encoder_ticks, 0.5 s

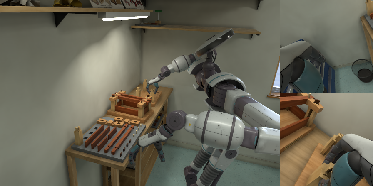R joints 79 119 -91 121 65 -29 37, 364 -684 143, 0 0 -100, 96 -29 0, 34, tips 21 30 153, 30 84 155, 6 86 154. L joints 105 104 -88 131 72 -58 32, 479 496 266, 0 0 -100, -100 0 0, 119, tips 22 14 152, 30 -130 154, 6 -130 154. Torso joints 529. Base. Camera 546 1305 920, -3 -93 -37, -100 2 2
2946,3404,1012,3423,2783,1715,2464,34,21,30,153,30,84,155,6,86,154,3242,3235,1042,3539,2869,1387,2412,119,22,14,152,30,-130,154,6,-130,154,529,0,0,2048

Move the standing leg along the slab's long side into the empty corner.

2931,3421,1056,3432,2833,1697,2432,20,23,48,149,29,71,152,6,79,152,3242,3235,1042,3538,2870,1387,2411,119,22,14,152,30,-130,154,6,-130,154,529,0,0,2048
